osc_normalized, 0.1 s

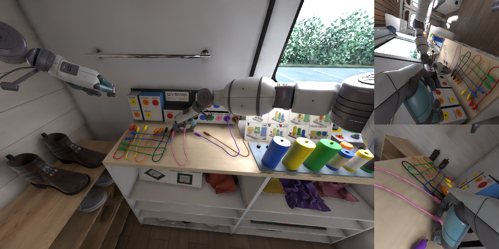R 828 14 -1, 17 -2 -99, 7 100 -1, 3, tips 24 41 133, 27 75 133, 9 54 87. L 757 336 254, 65 -6 -76, 8 100 0, 14, tips 24 -34 133, 26 -83 135, 9 -54 93. Base. Head 0 35. Camera 264 0 453, 81 0 -58, 0 -100 0

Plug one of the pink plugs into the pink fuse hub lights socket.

[-0.006, 0.004, -0.011, 0.000, 0.000, 0.000, 0.79, 0.003, -0.011, 0.000, 0.000, 0.013, 0.003, 0.000, 0.000, 0.012, 0.000, 0.000, 0.000, 0.000, 0.000, 0.000, 0.77, 0.000, 0.000, 0.000, 0.000, 0.000, 0.000, 0.000, 0.000, 0.000, 0.000, 0.000, 0.000, 0.000, 0.000]
